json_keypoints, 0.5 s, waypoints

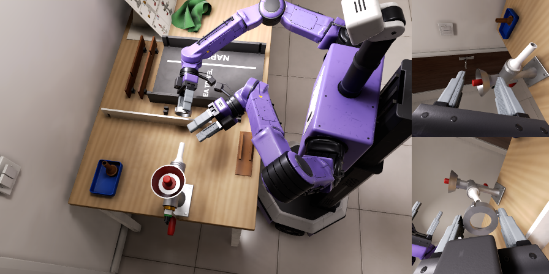R 555 131 153, -18 97 -17, 46 -7 -89, 64. L 452 253 274, 66 70 -28, -34 -7 -94, 55. Base. Camera 237 639 1156, 19 -39 -90, -95 -32 -6
{"right": {"points": [576.1, 15.2, 173.8, 535.6, 134.6, 190.4, 574.3, 128.3, 115.7]}, "left": {"points": [372.7, 169.6, 308.1, 439.2, 250.7, 238.9, 464.2, 255.7, 309.0]}, "base": [0.0, 0.0, 0.000]}

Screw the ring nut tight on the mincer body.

{"right": {"points": [539.6, 128.2, 148.3, 506.7, 246.1, 164.0, 532.4, 246.0, 112.1]}, "left": {"points": [372.3, 169.6, 312.1, 438.6, 251.1, 243.3, 463.5, 256.0, 313.4]}}
